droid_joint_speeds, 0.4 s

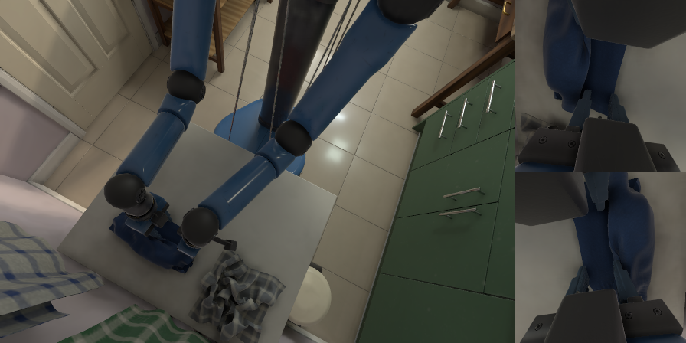R joints -10 33 73 8 -93 -80, 660 -81 800, 20 17 -97, 98 0 20, 43. L joints -17 35 71 4 -91 -74, 655 25 800, 22 -14 -97, -98 1 -22, 31. Torso joints 579. Base. Camera 605 140 1521, -30 -6 -95, -45 89 8

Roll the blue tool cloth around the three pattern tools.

[0.01, 0.09, -0.15, 0.03, 0.00, -0.01, 0.40, 0.01, 0.06, -0.09, 0.01, -0.02, 0.00, 0.57, 0.000, 0.000, 0.000, 0.000]
